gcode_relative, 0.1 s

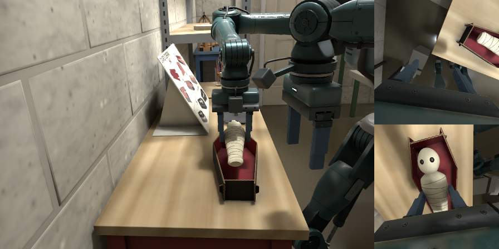R 435 -98 888, 0 0 -100, -91 42 0, 55. L 432 150 960, 0 -1 -100, -27 -96 1, 85. Base. Camera 762 528 1192, -29 -89 -35, -94 33 -5

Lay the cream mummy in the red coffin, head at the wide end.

T1 G91 G1 X-0.2 Y0.3 Z-0.7 A0.0 B0.0 C0.0 S52.2
